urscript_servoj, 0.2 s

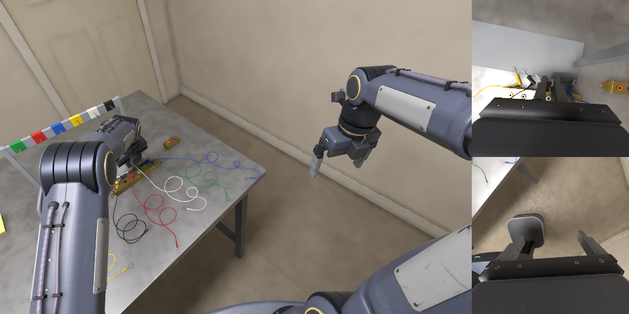R joints 9 2 -5 103 -20 71 -8, 366 -358 1069, 0 0 -100, 0 -100 0, 110. L joints -17 70 -27 53 -13 45 50, 710 184 866, 31 21 -93, 58 -82 1, 14. Torso joints 528. Camera 50 -22 1540, 65 -17 -74, -26 -97 0
servoj([0.1588, 0.0349, -0.0806, 1.8056, -0.3564, 1.2359, -0.1319]) # right
rq_move(0) # right
servoj([-0.2971, 1.2160, -0.4718, 0.9296, -0.2235, 0.7912, 0.8754]) # left
rq_move(223) # left
set_torso([0.528])

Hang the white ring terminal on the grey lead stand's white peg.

servoj([0.1589, 0.0341, -0.0807, 1.8063, -0.3564, 1.2356, -0.1321]) # right
servoj([-0.3154, 1.1708, -0.4564, 0.9531, -0.2352, 0.8284, 0.8169]) # left
